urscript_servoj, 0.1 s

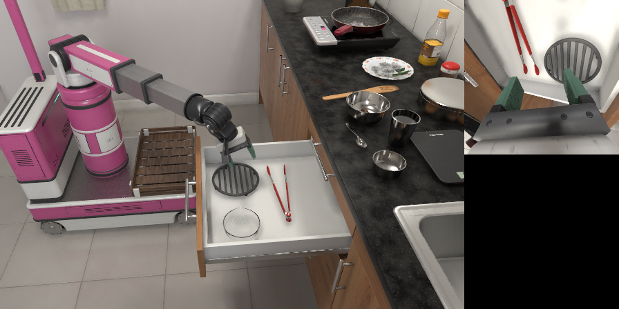R joints 46 93 151 185 17 -77 42, 617 -634 801, 40 0 -91, -91 1 -40, 72. Camera 526 -1590 1624, 5 76 -65, 100 -8 -2
servoj([0.8090, 1.6270, 0.151, 0.185, 0.3035, -1.3411, 0.7405])
rq_move(59)

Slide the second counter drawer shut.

servoj([0.8856, 1.6167, 0.129, 0.162, 0.4430, -1.2724, 0.6338])
rq_move(68)
